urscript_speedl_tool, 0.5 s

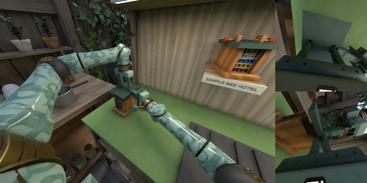R -31 328 463, -62 0 79, 0 -100 1, 13. L -80 314 499, -1 100 0, 80 0 -60, 64. Base. Head 34 34. Camera 1338, 0 57 82, 100 0 0

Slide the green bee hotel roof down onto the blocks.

speedl(in_tool([0.000, -0.010, -0.001, 0.00, 0.00, 0.00]), a=5) # right
rq_move(255) # right
speedl(in_tool([0.000, -0.001, -0.057, 0.00, 0.00, 0.00]), a=5) # left
rq_move(105) # left
set_base([0.000, 0.000, 0.000])
set_head([0.00, 0.00])
